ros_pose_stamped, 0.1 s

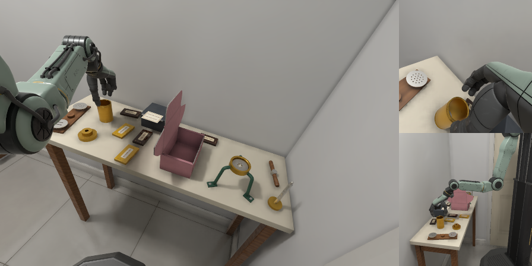R 648 -36 118, 0 0 -100, 98 -22 0, 70, tips 19 12 149, 30 100 150, 8 101 150, -14 49 79. Base. Camera -107 -226 555, 74 -27 -62, -20 -96 18
pose: {position: {x: 0.6481, y: -0.0362, z: 0.1180}, orientation: {x: 0.781, y: 0.624, z: 0.000, w: 0.001}}
gripper: {position: 0.0697}
thumb: {thumb_x: 0.0195, thumb_y: 0.0117, thumb_z: 0.1488}
index: {index_x: 0.0303, index_y: 0.1001, index_z: 0.1499}
middle: {middle_x: 0.0082, middle_y: 0.1009, middle_z: 0.1501}
ring: {ring_x: -0.0135, ring_y: 0.0485, ring_z: 0.0793}
base: {forward: 0.0000, left: 0.0000, turn_left: 0.000}

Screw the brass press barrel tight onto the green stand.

pose: {position: {x: 0.6477, y: -0.0367, z: 0.1161}, orientation: {x: 0.781, y: 0.624, z: 0.000, w: 0.001}}
gripper: {position: 0.0700}
thumb: {thumb_x: 0.0196, thumb_y: 0.0117, thumb_z: 0.1488}
index: {index_x: 0.0303, index_y: 0.1003, index_z: 0.1499}
middle: {middle_x: 0.0082, middle_y: 0.1010, middle_z: 0.1501}
ring: {ring_x: -0.0135, ring_y: 0.0485, ring_z: 0.0794}
base: {forward: -0.0001, left: 0.0000, turn_left: 0.000}
